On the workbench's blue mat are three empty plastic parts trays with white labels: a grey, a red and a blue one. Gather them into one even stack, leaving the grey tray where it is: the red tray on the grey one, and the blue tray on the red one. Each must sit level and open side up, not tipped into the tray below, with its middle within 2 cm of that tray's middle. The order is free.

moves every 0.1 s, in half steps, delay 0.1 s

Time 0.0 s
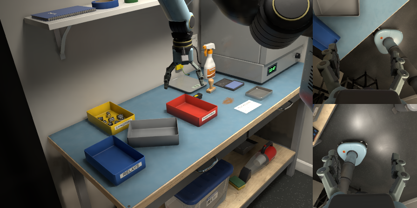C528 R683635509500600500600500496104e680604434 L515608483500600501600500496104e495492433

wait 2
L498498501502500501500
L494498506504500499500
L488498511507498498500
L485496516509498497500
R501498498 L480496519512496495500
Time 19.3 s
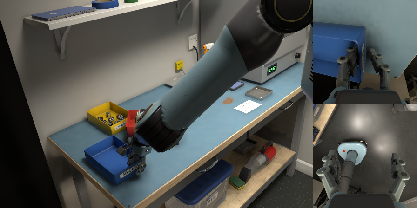C528 R683630509500600500600500496104e680599434 L465678455472596505564522426004e495586383

hold
L501498498
hold
L500490500
L499474502499500502500
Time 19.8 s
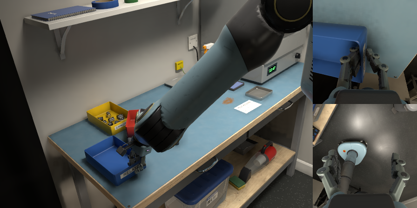C528 R683630509500600500600500496104e680599434 L465678455472596505564522426003e495586383

L499450502499498502500
L499428502500492500500
L503410505502484501500
L510398514499478502500
L520398529499474502500
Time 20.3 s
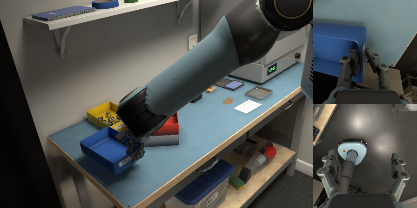C528 R683630509500600500600500496104e680599434 L466659456471596502571523433003e484571383

L530406545500472500500
L539422562500472500500
L550440576501472502500
L558460585501472502500
L562478590501472502500
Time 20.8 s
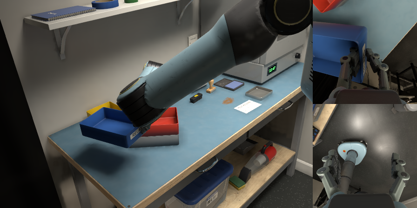C528 R683630509500600500600500496104e680599434 L475642470471596496584523451003e486575392

L565490595501472502500
L567496596501472502500
L567498596501474502500
L565498593501474502500
L567498594501474502500
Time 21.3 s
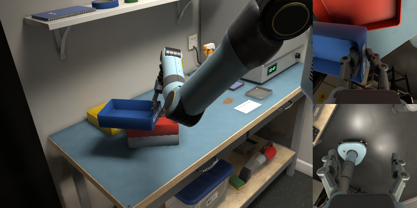C528 R683630509500600500600500496104e680599434 L490640493472595488593524473003e511594418

L567498594501472502500
L564500591503474503500
L558502585503478503500
L546510567503484503500
L533518544502492501500
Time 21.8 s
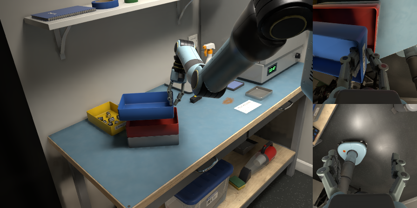C528 R683630509500600500600500496104e680599434 L506642517475595482597525496003e534586448

L518518522
hold
L503500503
hold
hold
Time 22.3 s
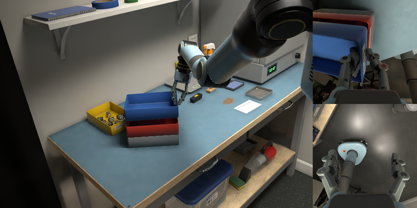C528 R683630509500600500600500496104e680599434 L509644520475595483597524497003e536584451

L498510499501500502500
L494522498
L495526496
L496520499
L500516500
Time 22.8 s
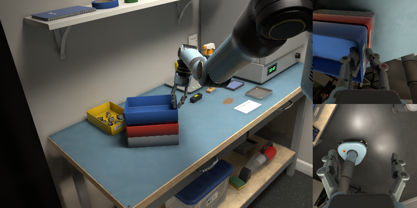C528 R683630509500600500600500496104e680599434 L508649520475595483597525497003e536584452

L501512498
hold
hold
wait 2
L500500500499500502534
hold
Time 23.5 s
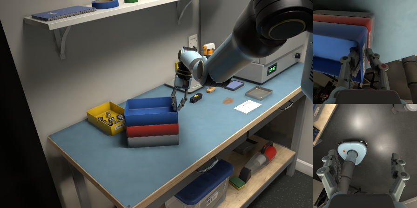C528 R683630509500600500600500496104e680599434 L508651520475595483597525497003e537583452

hold
hold
hold
hold
L500488500
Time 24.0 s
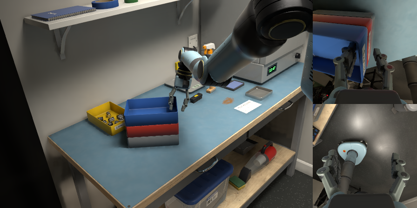C528 R683630509500600500600500496104e680599434 L508651520474595483597526497040e537583452

L501466498
L502440499502500501500
L505418497506500502500
L523416494513500504500
L547428489522500509500
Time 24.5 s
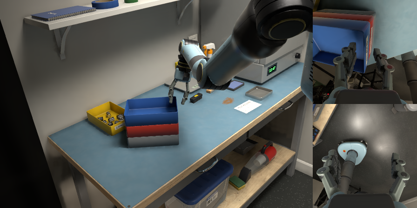C528 R683630509500600500600500496104e680598434 L509638520473595486596527497040e536587448

L570454484530500511500
L581474481532500512500
L577490482528500511500
L559496487522498509500
L536498492513498504500
